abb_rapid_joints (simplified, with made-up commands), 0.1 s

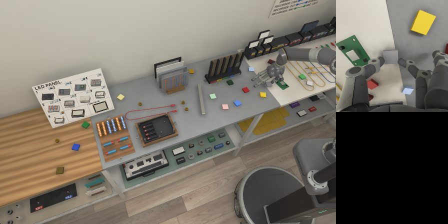R joints 2 55 16 77 -33 57 -90, 721 93 35, 3 1 -100, -5 100 1, 36, tips 0 -32 176, 30 109 168, 0 26 178, -30 110 168. Torso joints 794. Base. Camera -352 885 1334, 54 -2 -84, -4 -100 0
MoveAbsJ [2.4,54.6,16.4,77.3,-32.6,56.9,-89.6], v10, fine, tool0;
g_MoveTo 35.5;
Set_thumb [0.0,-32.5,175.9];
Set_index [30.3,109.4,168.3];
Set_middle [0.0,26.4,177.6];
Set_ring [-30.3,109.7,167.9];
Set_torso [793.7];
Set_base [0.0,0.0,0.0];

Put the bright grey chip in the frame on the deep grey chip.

MoveAbsJ [3.8,48.6,17.5,83.9,-31.3,50.4,-87.1], v300, fine, tool0;
g_MoveTo 21.0;
Set_thumb [0.0,-28.2,175.2];
Set_index [30.3,102.1,172.6];
Set_middle [0.0,20.7,175.9];
Set_ring [-30.3,102.9,172.3];
